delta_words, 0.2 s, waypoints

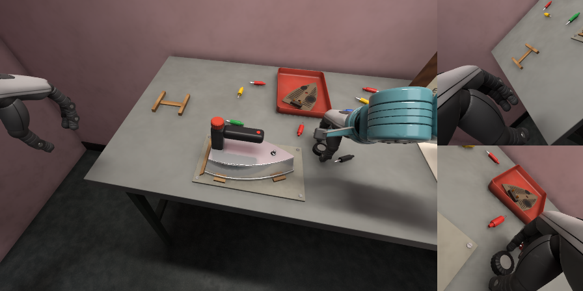R 250 389 314, 0 100 0, 19 0 98, 30, tips 15 16 125, 15 78 126, 6 43 74. L -280 265 245, 0 100 0, -23 0 -97, 38, tips 15 -20 124, 23 -73 125, 6 -73 126. Base. Camera 1205, 0 77 63, 100 0 0

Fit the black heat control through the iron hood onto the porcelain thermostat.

R down 2 tipaway 0 open 1t500500500i500500500m501500500 L right 0 open 1t500500500m499500500 B500500500
